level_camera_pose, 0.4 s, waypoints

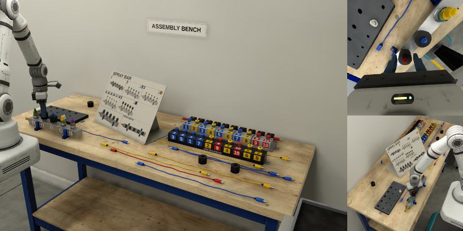R -657 650 1615, 0 100 0, 29 0 -96, 44. Base. Camera 741, 1 38 93, 100 -1 0
R336662654500600500529500404044 B500500500

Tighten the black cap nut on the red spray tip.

R336662654500600500597500474044
